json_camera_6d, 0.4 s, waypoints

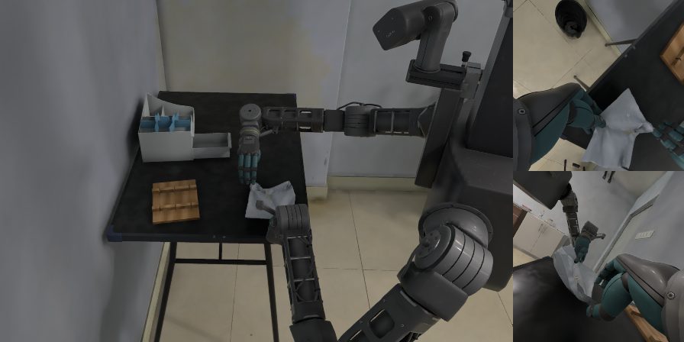R -13 26 1448, -1 100 5, -8 5 -100, 46, tips 15 16 124, 21 78 125, 4 76 125, -13 73 122. L 58 128 1325, 7 -39 92, 24 -89 -39, 0, tips 18 -46 125, 22 -57 127, 5 -38 121, -13 -47 122. Base. Camera 1737, 2 -79 -61
{"right": {"position": [-0.013, 0.026, 1.448], "rotation": [0.997, 0.013, -0.082, -0.083, 0.047, -0.995], "gripper": 0.046, "thumb": [0.015, 0.016, 0.124], "index": [0.021, 0.078, 0.125], "middle": [0.004, 0.076, 0.125], "ring": [-0.013, 0.073, 0.122]}, "left": {"position": [0.058, 0.128, 1.325], "rotation": [-0.967, -0.252, -0.033, 0.244, -0.887, -0.392], "gripper": 0.000, "thumb": [0.018, -0.046, 0.125], "index": [0.022, -0.057, 0.127], "middle": [0.005, -0.038, 0.121], "ring": [-0.013, -0.047, 0.122]}, "base": [0.000, 0.000, 0.000]}

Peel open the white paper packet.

{"right": {"position": [0.000, 0.006, 1.423], "rotation": [0.997, 0.007, -0.073, -0.073, 0.265, -0.962], "gripper": 0.045, "thumb": [0.015, 0.017, 0.124], "index": [0.021, 0.077, 0.126], "middle": [0.004, 0.077, 0.125], "ring": [-0.013, 0.078, 0.122]}, "left": {"position": [0.057, 0.128, 1.325], "rotation": [-0.967, -0.252, -0.033, 0.244, -0.887, -0.392], "gripper": 0.000, "thumb": [0.022, -0.091, 0.095], "index": [0.018, -0.021, 0.109], "middle": [0.006, -0.034, 0.118], "ring": [-0.013, -0.047, 0.122]}, "base": [0.000, 0.000, 0.000]}
